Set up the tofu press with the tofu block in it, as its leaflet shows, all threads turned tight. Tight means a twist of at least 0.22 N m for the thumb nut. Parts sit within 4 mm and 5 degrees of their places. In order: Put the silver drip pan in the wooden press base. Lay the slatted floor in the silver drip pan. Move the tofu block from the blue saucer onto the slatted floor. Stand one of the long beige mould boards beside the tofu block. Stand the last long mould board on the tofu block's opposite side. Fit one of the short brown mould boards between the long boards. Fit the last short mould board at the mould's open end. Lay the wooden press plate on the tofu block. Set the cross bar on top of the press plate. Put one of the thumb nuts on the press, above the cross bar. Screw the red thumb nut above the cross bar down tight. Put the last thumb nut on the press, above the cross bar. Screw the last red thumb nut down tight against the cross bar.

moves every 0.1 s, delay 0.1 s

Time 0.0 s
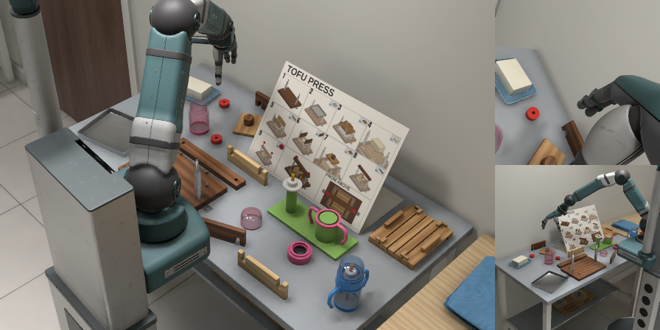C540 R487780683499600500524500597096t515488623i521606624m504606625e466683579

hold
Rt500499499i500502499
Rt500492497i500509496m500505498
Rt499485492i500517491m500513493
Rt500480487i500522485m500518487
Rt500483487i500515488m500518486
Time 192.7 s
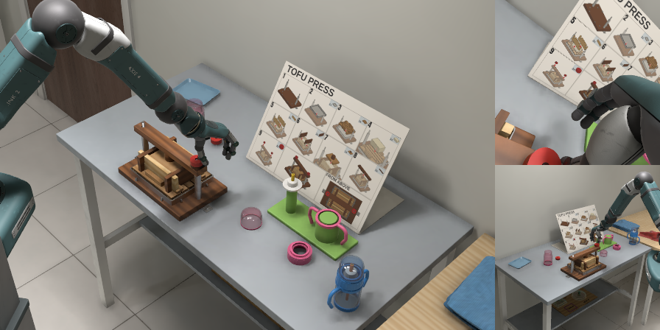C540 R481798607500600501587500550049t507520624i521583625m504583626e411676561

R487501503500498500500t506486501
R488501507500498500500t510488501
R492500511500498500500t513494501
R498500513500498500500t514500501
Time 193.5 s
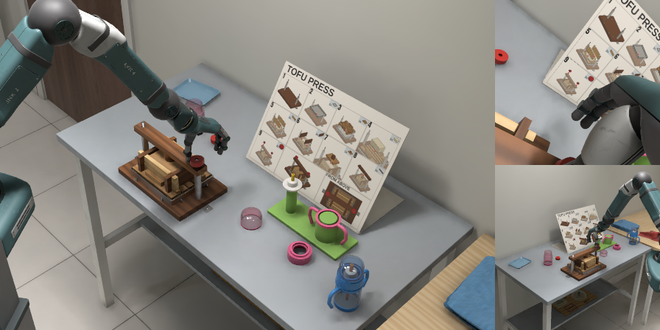C540 R476798614500600501584500554062t522506624i521583625m504583626e409676564

R484497486500500500500t496506500
R490495474500503500500t494501500
R496496480500503500500
R499498492
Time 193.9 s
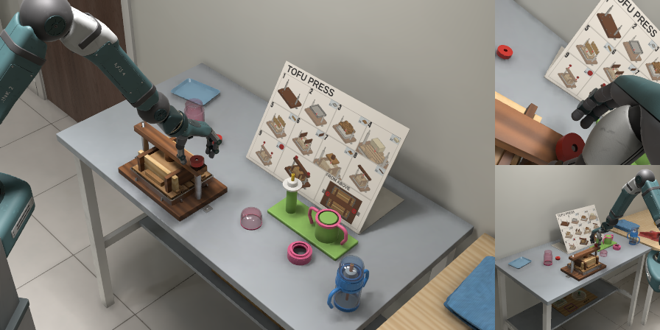C540 R471797606500600501585499553058t516511624i521583625m504583626e407672560

hold
hold
R500502500498497499500t499505500i500495500m500495499
R500504500496493497500
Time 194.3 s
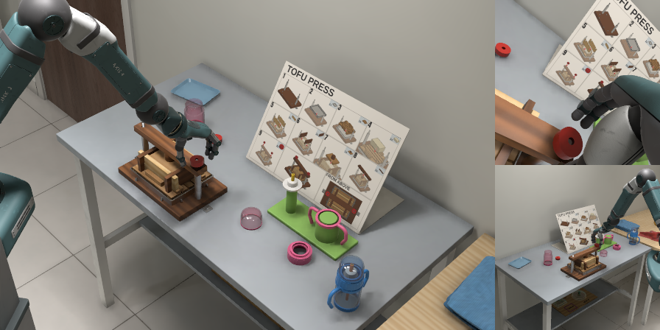C540 R471797606500600500584500554056t515511624i521582625m504583625e407672560

R499504501495492497500t500503500i500498500m500499500
R498503501495491497500t501513499i500493500m500497500
R498502501494489495500t501505500i500496500m500498500
R498501501493486494500t501515498i500489499m500494499
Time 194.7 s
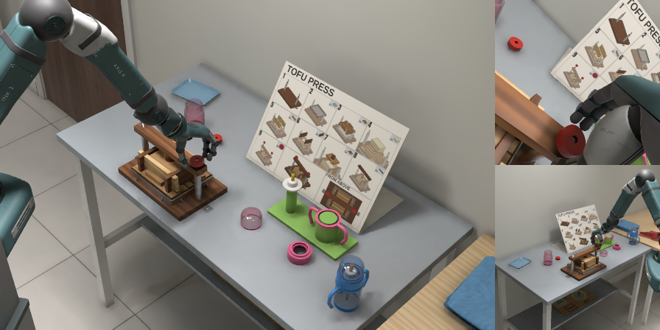C540 R471798606507599493576500565041t516521624i521575625m504578625e407672561

R498500501492485492500t499495501i500503500m500499500
R498500501492485492500m500501501
R498501501493485491500t499490501m500502501
R498501501493486490500t500496500
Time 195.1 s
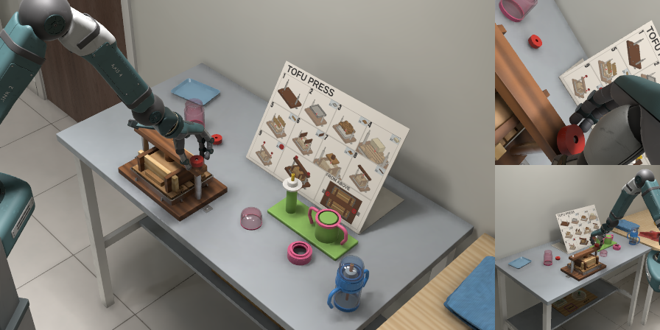C540 R471798606522596484559500581045t515517625i521577625m504577626e406672562

R497501500493486490500
R497501500494486489500t500506500i500495500m500495500
R497501500494487488500
R498501500495488489500i500495500m500494500
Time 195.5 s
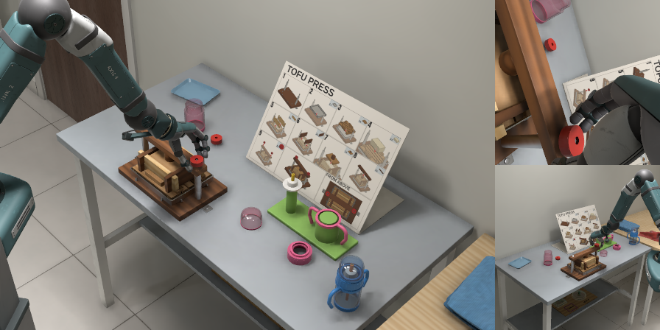C540 R470798606541589482541499591040t515520624i521574625m504574626e406672563

R499501500497493493500t500505500i500495500m500494500
Rt500504500i500496500m500494500
R500500500502505505500t500504500i500495500m500494500
R501499500504510510500t500504500i500495500m500497500
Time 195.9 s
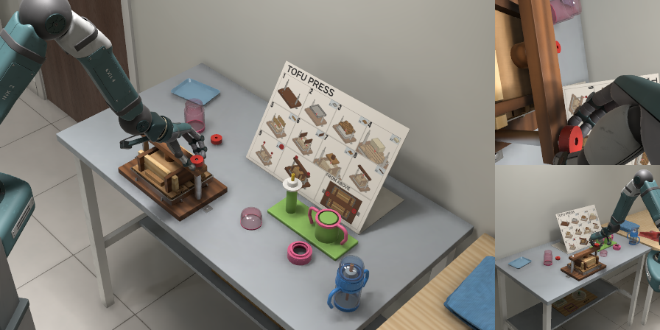C540 R470799606543589482540499592030t515524625i521569625m504568626e406673563

R502499500505512512500t501506499i500497500m500497499
R503499499506513511500t502517495i500490497m500493497
R503499499506514510500t503527491i499484495m501490496
R503499499507514510500t502520494i499488496m501491497
